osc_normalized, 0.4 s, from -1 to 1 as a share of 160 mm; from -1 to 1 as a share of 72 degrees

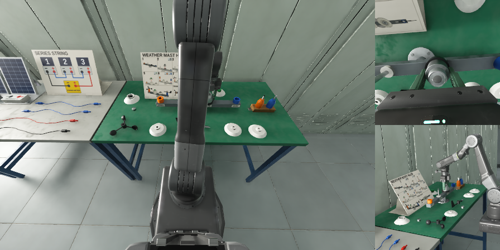R 537 -130 104, 0 0 -100, -1 -100 0, 55. Base. Head 0 50. Camera -91 0 588, 64 0 -77, 0 -100 0

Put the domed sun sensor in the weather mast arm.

[0.000, 0.004, -0.014, 0.000, 0.000, 0.000, -0.38, 0.000, 0.000, 0.000, 0.000, 0.000]
